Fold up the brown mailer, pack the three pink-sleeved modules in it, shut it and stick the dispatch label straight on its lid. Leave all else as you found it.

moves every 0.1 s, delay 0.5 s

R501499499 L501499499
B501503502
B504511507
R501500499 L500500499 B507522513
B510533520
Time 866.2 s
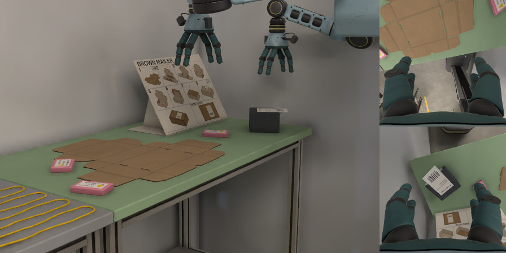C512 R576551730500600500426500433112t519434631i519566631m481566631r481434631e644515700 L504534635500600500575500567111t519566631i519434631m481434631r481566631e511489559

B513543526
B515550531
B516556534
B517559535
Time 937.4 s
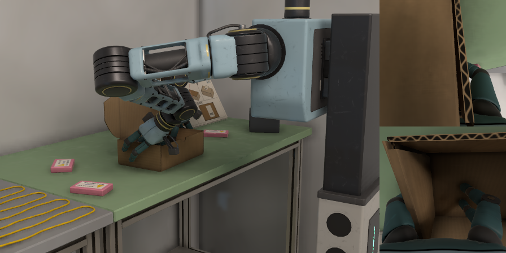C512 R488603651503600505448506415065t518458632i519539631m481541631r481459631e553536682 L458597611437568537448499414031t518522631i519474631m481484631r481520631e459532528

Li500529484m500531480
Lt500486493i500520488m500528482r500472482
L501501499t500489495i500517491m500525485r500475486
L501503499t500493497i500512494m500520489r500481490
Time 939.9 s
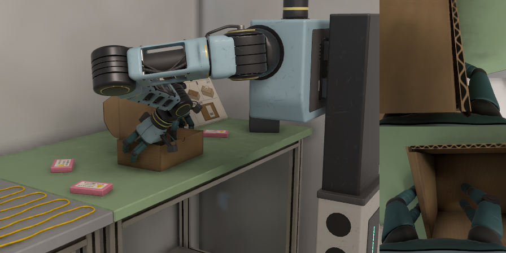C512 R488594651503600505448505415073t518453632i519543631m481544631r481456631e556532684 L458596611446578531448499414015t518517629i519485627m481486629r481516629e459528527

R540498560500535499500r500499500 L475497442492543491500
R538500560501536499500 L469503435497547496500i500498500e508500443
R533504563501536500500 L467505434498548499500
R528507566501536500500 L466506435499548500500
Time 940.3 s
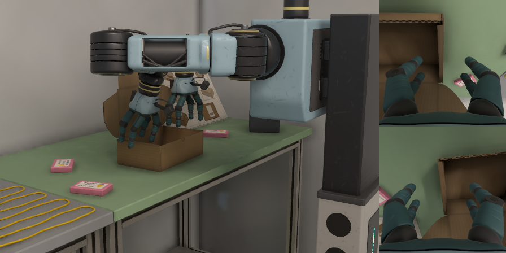C512 R498580662500600501431500428100t518442631i519558631m481558631r481442631e569528691 L462582605491599504443498418095t518557632i519445632m481445632r481555632e458521527

R522510568501535500500 L466506436499548500500
R518513566501533499500 L468509438499546500500
R514521555501528500500 L473517447499539500500
R511530540501521500500 L480527459499530501500
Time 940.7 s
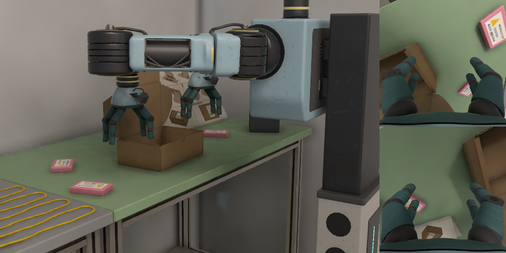C512 R510580680500600500409500458100t518442631i519558631m481558631r481442631e587526694 L454582587500600500412500453100t518558631i519442631m481442631r481558631e461521508

R507534523501512500500 L488532476499518501500
R503532511 L495531488
R501522503 L499521496
hold
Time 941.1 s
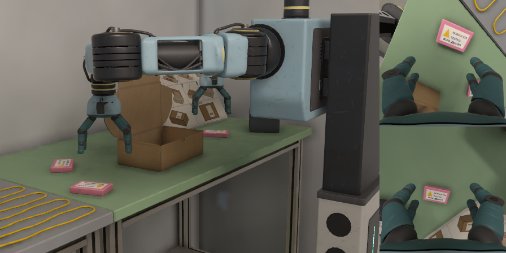C512 R517584704501600500400501498100t518442631i519558631m481558631r481441631e593527694 L442584565500600500400500508101t518558631i519441631m481442631r481558631e468522491

hold
hold
hold
L501500500
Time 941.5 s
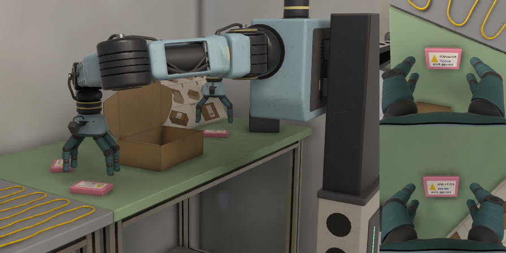C512 R519595712501600500401501512100t518442631i519558631m481558631r481441631e592531694 L438596557500600499404500529101t518558631i519441631m481442631r481558631e469525489

hold
R501500500
R502499500
hold
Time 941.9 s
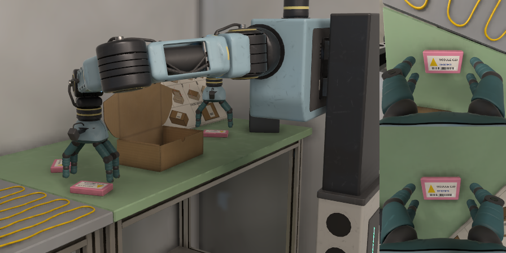C512 R519596712501600500401501512100t518442631i519558631m481558631r481441631e593531694 L438596557499600499404500529101t518558631i519441631m481442631r481558631e469525489

hold
hold
R503507501t500499500i500502500m500501500r500499500e500498500 L500507499t500501500i500499500m500498500r500502500
R504515501501501500500 L500515499
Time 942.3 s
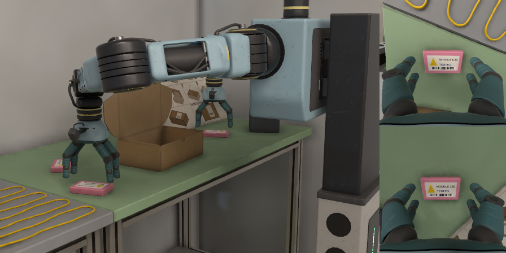C512 R519596712501600500401501512100t518442631i519558631m481558631r481441631e593531694 L438596557499600499404500528101t518558631i519441631m481442631r481558631e469525489

R504520501i500501500 L500521499m500499500r500501500
R503521500 L501521499
R502515499 L501514499
R501507499
hold
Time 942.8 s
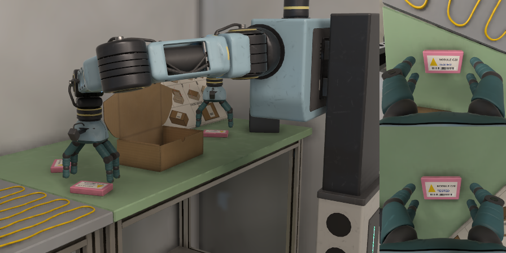C512 R519597712501600501401501512101t518441631i519559631m481559631r481441631e593530694 L438598557499600499404500528102t518559631i519441631m481441631r481559631e469526489

L501500499
hold
hold
hold
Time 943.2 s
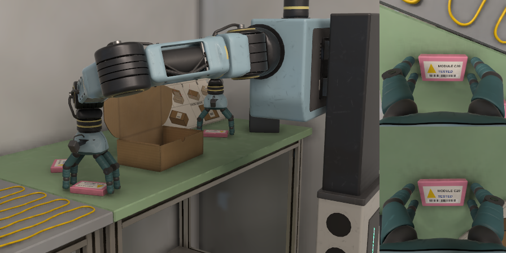C512 R520604713501600501401501513103t518441631i519560631m481560631r481440631e592532694 L438604557500600499404500528103t518560631i519440631m481440631r481560631e469527490

hold
hold
hold
Rt500512500i500488500m500488500r500512500 Lt500488500i500511500m500512500r500488500
hold
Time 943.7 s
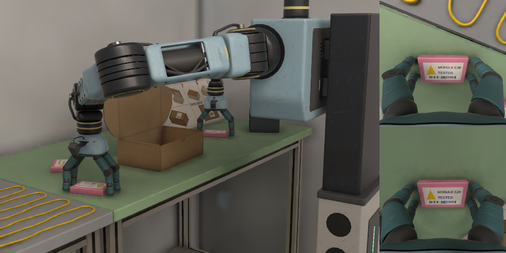C512 R520604713501600501401501513103t518441631i519560631m481560631r481440631e593532694 L438604557499600499404500528103t518560631i519440631m481440631r481560631e469528490

Rt500508500i500492500m500492500r500508500 Li500511500r500489500
Rt500505501i500490501m500490501r500509501 Lt500496501i500508501m500508501r500492501
Rt500517501i500473501m500473501r500525501 L501499499t500485501i500525501m500526501r500476501
Rt500528498i500457495m500457495r500542495 Lt500473499i500542496m500542496r500459496
R501492499t500529498i500455494m500455494r500544494 L501494499t500471499i500544495m500544495r500457495e499496501
R501478499500499500500 L501484499t500472498m500543494r500457494e500493499
R499464493500491500500m500456494r500542494 L502474502
R496456483499478500500t500527498i500457494m500457494 L505466506500501500500
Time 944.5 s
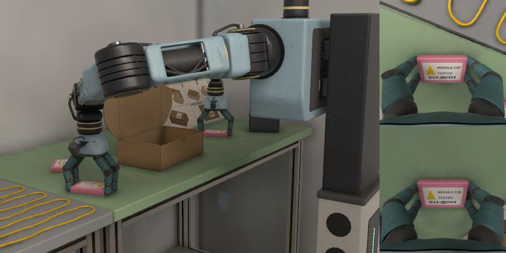C512 R520604713501600501401501513085t518450631i519551631m481551631r481450631e593532694 L438604557499600499404500528085t518550631i519449631m481449631r481550631e469528490

R494456472499464500500 L509464513500502500500
R492459465499455500500 L512466521500504500500
R491466460500450499500m500458495r500541495 L515470528500505499500
R490473457500448499500e490493501 L516472531500505499500
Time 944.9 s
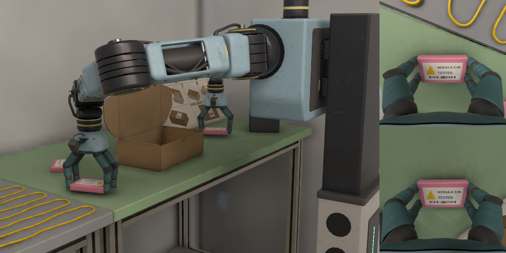C512 R520596711501600501400501507083t518451631i519550631m481550632r481451632e594530694 L438599557499600499404499528083t518549631i519450632m481450632r481550632e469526489

R488482453499447499500t500526499i500458495r500540495e486493501 L519475534500505500500
R486491450499447499500 L521479537500505500500
R482497449499447499500 L523486541500505500500e486493536
R478500451499448500500 L524493544500505500500e487493539
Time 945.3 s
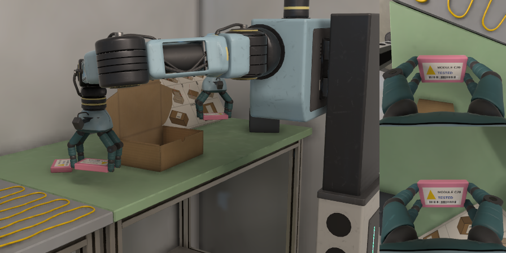C512 R517583699500600501410501455083t518451631i519550631m481550632r481451632e594527694 L442587565499600499406500533083t518549631i519450632m481450632r481550632e467523492

R474501453499448500500 L525498545500505500500
R472502454499448500500e460504494 L525501546500505500500
R470502455499448500500e456500491 L525501546501506499500
R469502455499448500500 L525502545501506499500
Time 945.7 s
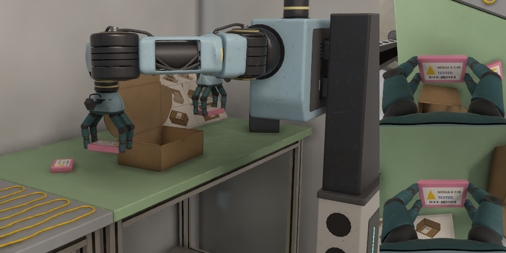C512 R512580684501600501448502414083t518451631i519550631m481550632r481451632e588526694 L448581576499600499407500538083t518549631i519450632m481450632r481550632e463521501

R469503455499448500500 L526503545501506500500
R469502454500448500500 L526502545501505500500
R471502457500451500500 L525502543501505500500
R474502462500456500500 L522502539501504500500
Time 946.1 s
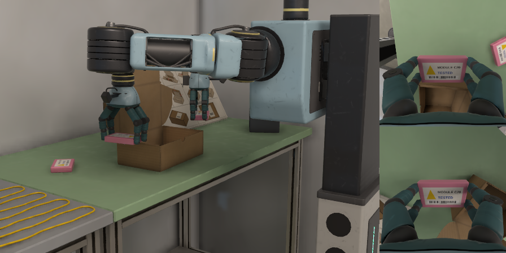C512 R501580666501600501518501402083t518451631i519550631m481550632r481451632e575527692 L457581595500600498410500544083t518549631i519450632m481450632r481550632e459519517

R481501472499468501500 L516501528501504500500
R490500484499482501500 L509500515
R497499493
hold
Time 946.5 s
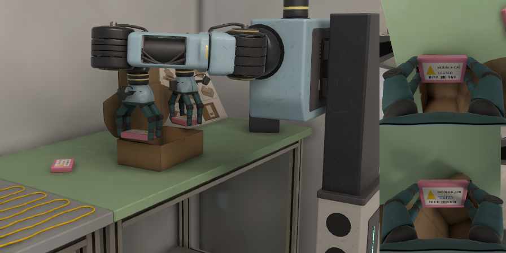C512 R490582651502600501572500430083t518451631i519550631m481550632r481451632e559528687 L466582610500600498413501550083t518549631i519450632m481450632r481550632e459520533

hold
hold
R500510502e500501500 L500511501
R499522503 L499523503
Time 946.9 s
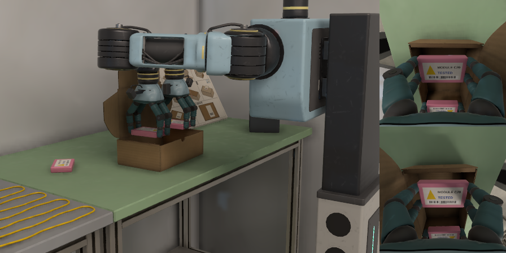C512 R486582645501600501586499448083t518451631i519550631m481550632r481451632e553528683 L469582616500600499415500552083t518549631i519450632m481450632r481550632e460520541

R499533503 L498533503
R499538502 L498537502
R500538501 L499538500
R501535500 L500535499
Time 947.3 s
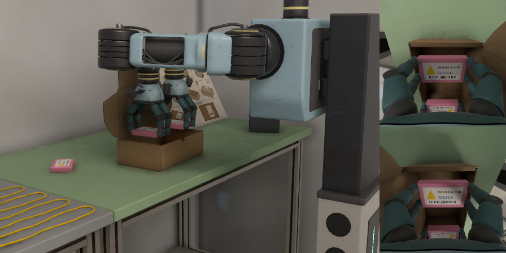C512 R486584646501600501585500448083t518451631i519550631m481550632r481451632e553528683 L469584616500600499415500552083t518549631i519450632m481450632r481550632e460521541

R501528500 L501527499
R502520500 L501519498
R501510499 L501511499e501502502
hold
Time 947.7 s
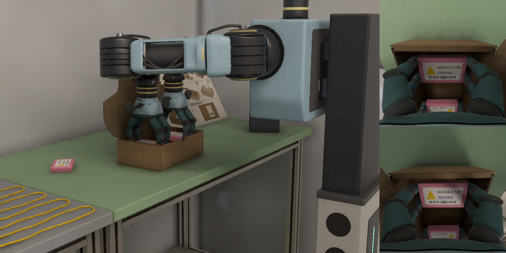C512 R485595647501600500585499448083t518451631i519550631m481550632r481451632e552533682 L468596617500600499415501552083t518549631i519450632m481450632r481550632e461527543

hold
hold
R500500500500500500500 L500500500500500500500
hold
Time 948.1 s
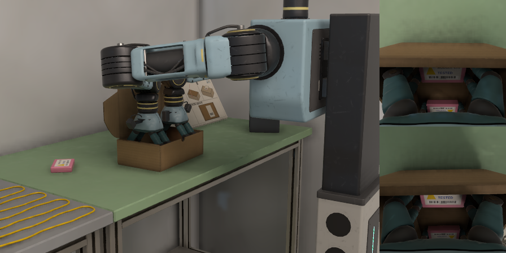C512 R485603647500600501585500448083t518451631i519550632m481550632r481451632e553537681 L468604617500600499415500552083t518549631i519450632m481450632r481550632e461531543

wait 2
Rt500523500i500463497m500464497r500535497 Lt500477500i500537497m500537497r500464497
Rt500510501i500485501m500485501r500515501 Lt500490501i500515501m500516501r500485501
Rt500499500i500501500m500501500r500499500 Lt500501500i500499500m500499500r500501500
Rt500497500i500503500m500503500r500497500 Lt500503500i500497500m500497500r500503500
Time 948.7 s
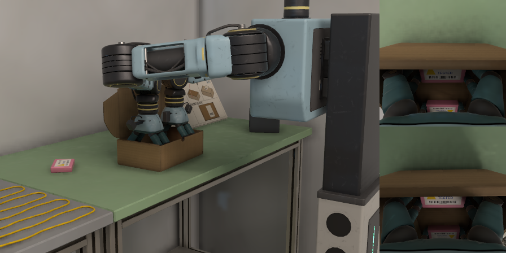C512 R485603647499600501585501448083t519451631i519550632m481550632r481451632e553537681 L468604617500600499415500552083t518549631i519450632m481450632r481550632e461530544

Rt500495500i500504500m500504500r500495500 Lt500505500i500496500m500496500r500505500
Rt500492500i500507500m500507500r500492500 Lt500508500i500493500m500493500r500508500
Rr500494500 Li500493500r500506500
Rt500496500i500503500m500503500 Li500497500m500497500
R501498499t500499500 L501498499t500501500
R501492499 L501488499
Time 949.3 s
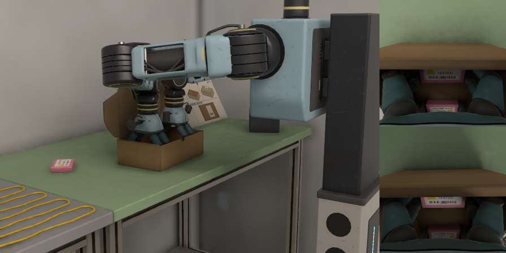C512 R485603647500600501585500448090t519448631i519554631m481554631r481448632e553537681 L468604617500600499415500552090t518552631i519446632m481446632r481553632e461530544

R502484499500500499500 L502473499
R502475499 L503457498
R502469499 L504448496500499500500
R502465498 L498449484500491500500
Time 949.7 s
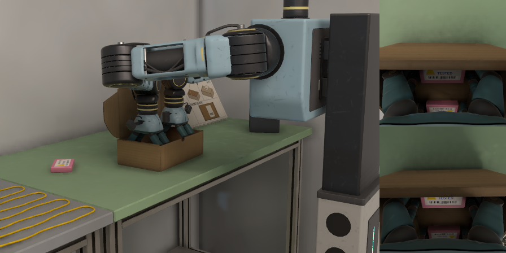C512 R485603647500600501585500448102t519441631i519559631m481559631r481441632e553537681 L468604617500600499415500552101t518559631i519441632m481441631r481559632e461530544

R503462498e499491501 L490457468500479500500e494479467
R506460499500501500500e502482504 L479472451501466500500e494484451
R510459502500502500500 L470486439501457500500
R516461510500504500500 L465495433501452499500
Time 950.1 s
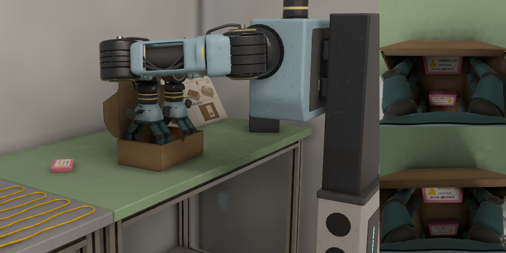C512 R486596647501600501585500448101t519441631i519559631m481559631r481441632e553534682 L468591617499600500415500552101t518559631i519441632m481441632r481559632e460525542

R521465520500506499500 L463498433502449499500
R524469527500508499500 L458499443502447500500
R525471530500508499500 L452500456501446501500
R522471530500507500500 L443500479501446501500e503499490
